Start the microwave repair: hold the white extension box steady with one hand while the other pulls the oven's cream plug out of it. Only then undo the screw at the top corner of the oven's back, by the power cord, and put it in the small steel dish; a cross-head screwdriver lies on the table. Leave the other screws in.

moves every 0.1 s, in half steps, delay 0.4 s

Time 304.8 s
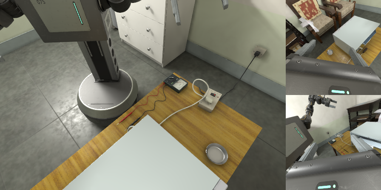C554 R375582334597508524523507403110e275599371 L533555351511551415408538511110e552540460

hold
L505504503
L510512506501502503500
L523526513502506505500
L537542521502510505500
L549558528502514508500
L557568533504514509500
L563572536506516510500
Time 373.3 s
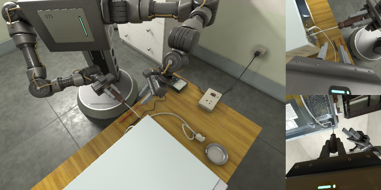C554 R461638345569498428572506569022e356649371 L488637339439577480479508597035e556580409

R503502490426502573500
R505500491426502573500
R505500491428502574500
R505500491428502574500
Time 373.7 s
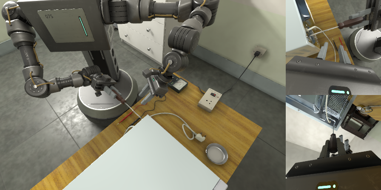C554 R461638345570499429546577544022e358640364 L488637339439577480479508597035e556580409

R503500490425502575500
R503500490425502575500
R505500491431502569500
R505500491455502543500
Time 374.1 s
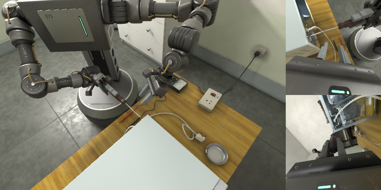C554 R461638345570500429505600504022e360635361 L488637339439577480479508597035e556580409

R505498491480502519500
hold
hold
hold
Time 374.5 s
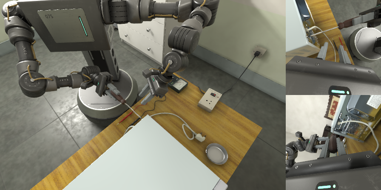C554 R461638345570501429458581459022e363628358 L488637339439577480479508597035e556580409

R497500501498500499500
R495500502503502495500e488526509
R496500502528502470500e464576530
R497498501557500440500e447618557
R496500500571500423500e455610564
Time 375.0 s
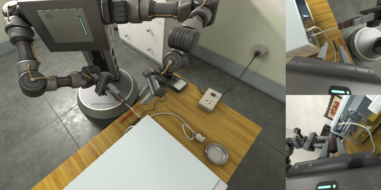C554 R461638345570501429455578457022e364626358 L488637339439577480479508597035e556580409

R496500500575500421500
R499498502575500421500
R500498500574500422500
R498500499576500423500e494538535
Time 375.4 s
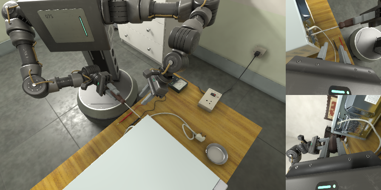C554 R460638345570501428473593475022e358641364 L488637339439577480479508597035e556580409

R497500501577498422500
R499498502575500421500
R500500500575500421500e501532542
R500500500574500422500
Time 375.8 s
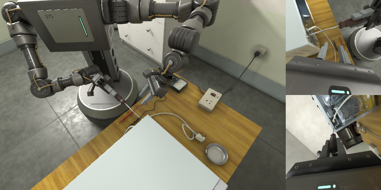C554 R460638345569499428530591527022e355654375 L488637339439577481479508597035e556580409

R498500499576500423500
R499498502577500422500
R499498502575500421500e508524543
R498500499575500421500e503512523
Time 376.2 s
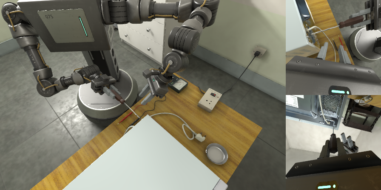C554 R460638345569498427568535564022e354661383 L488637339439577480479508597035e556580409

R498500499574498422500e502504505
R500500500576498423500e501502503
R500500500577500422500e502500501
R500498500575500421500e501498498
